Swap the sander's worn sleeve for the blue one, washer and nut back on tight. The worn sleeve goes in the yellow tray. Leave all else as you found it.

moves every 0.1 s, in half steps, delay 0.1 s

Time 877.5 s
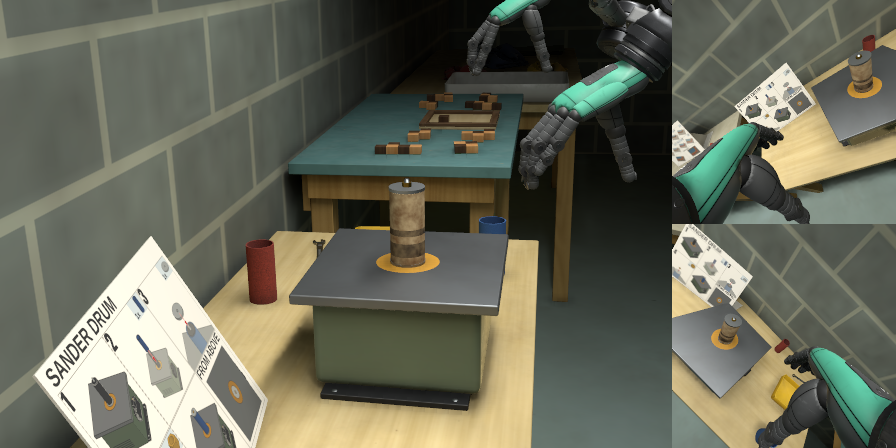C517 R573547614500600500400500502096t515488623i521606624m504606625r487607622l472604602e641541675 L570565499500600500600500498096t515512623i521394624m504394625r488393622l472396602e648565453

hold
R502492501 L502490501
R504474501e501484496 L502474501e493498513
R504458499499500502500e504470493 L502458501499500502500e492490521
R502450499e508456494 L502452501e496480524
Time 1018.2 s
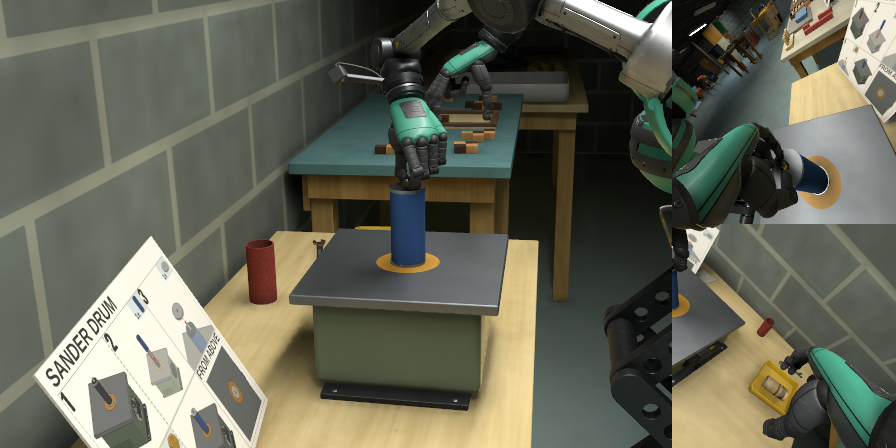C517 R557573651500600500400500508076t515501625i524592626m506592625r490540566l478539559e658554670 L525586572500600500476500597011t517472606i517435608m506456574r490460566l479461560e555510527

hold
hold
Lt500499500i500501500
Lt500495500i500505500
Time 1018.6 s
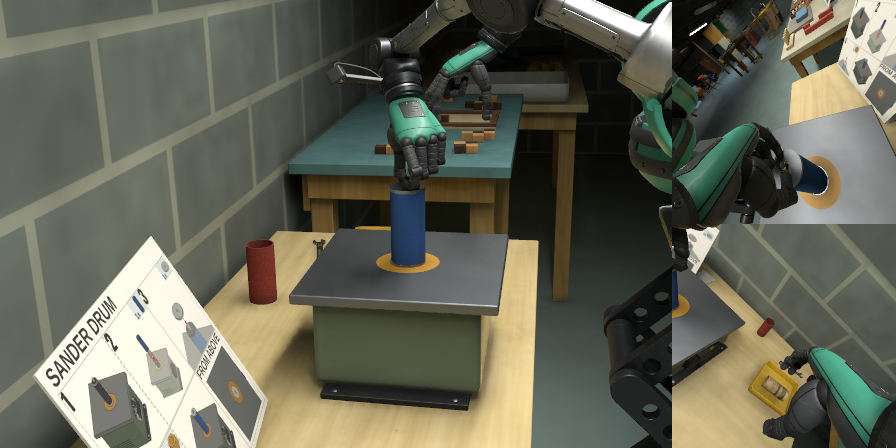C517 R557573651500600500400500508076t515501625i524592626m506592625r490540566l478539559e658554670 L525586571500600500477500597011t517472606i517435608m506456574r490460566l479461560e555510527

hold
Li500505500
Li501505500
Lt500501500i500505500
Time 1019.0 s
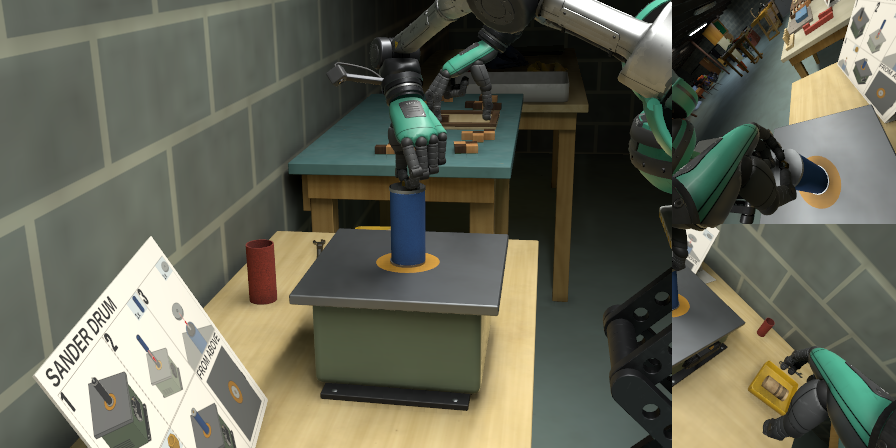C517 R557573651500600500400500508076t515501625i524592626m506592625r490540566l478539559e658554671 L525586571500600500477500597005t517468606i518439608m506456574r490460566l479461560e555510527

Lt501503500i501505500
Lt501499499i501502498
Lt501495497i501505496m500500497r500500498l500500498
Lt501491496i502508494r500500497
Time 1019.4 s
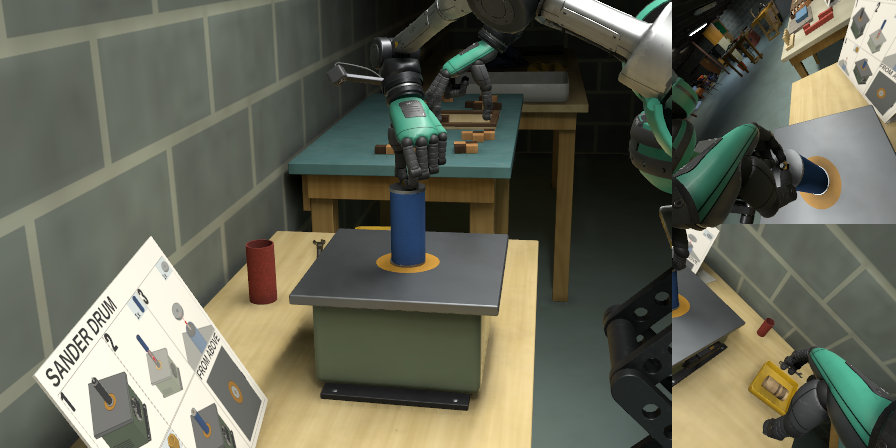C517 R557573651500600500400500508076t515501625i524592626m506592625r490540566l478539559e658554670 L525586571500600500477500597005t518469606i519443609m506456574r490460566l479461560e555510527

Li501508495m500500497l501500497
L502500500500532498500t500492497i501510495m500500497r500500497e492500484
L501500498500576498500i501510495m500500497r500500497l501499497e477502458
L501500496501606498500m500500497e466506436
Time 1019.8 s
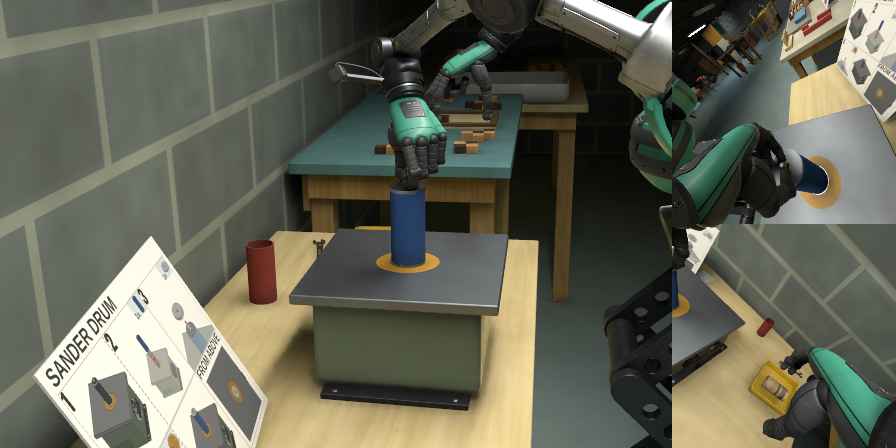C517 R557573651500600500400500508076t515501625i524592626m506592625r490540566l478539559e658554670 L525586571500600500483500599002t519466606i518442608m507456571r490460563l479461557e554510526

L501500496502614500500t500492496m500500497r500500497l500500498
L501500496502616500500m500500497l500500498
L501500496500618500500m500500497r500500497l500500498
L501502496500618500500e486490411
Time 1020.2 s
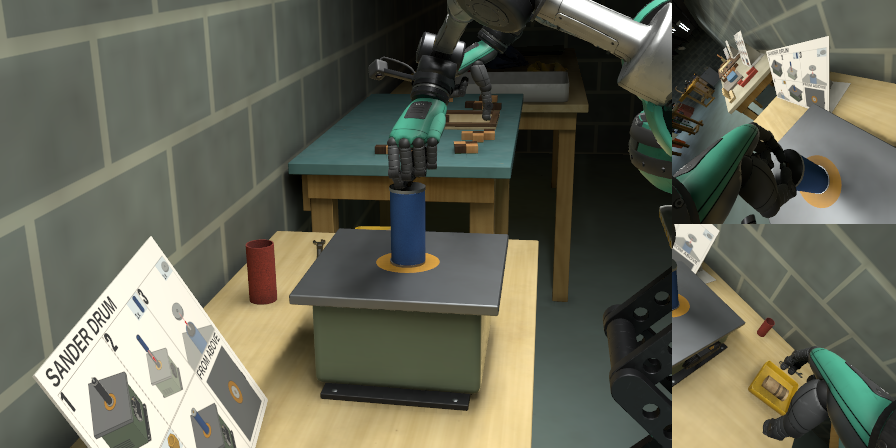C517 R557573651500600500400500508076t515501625i524592626m506592625r490540566l478539559e658554670 L524586571500600500555499583002t519466606i518443608m507456567r491460560l479461554e550508514

L501502496500618500500m500500497r499499498l500499498
L501502496500616498500
L501502498500616498500
L501502498502618500500t498492496m500499499r500499499l500499499e501516390
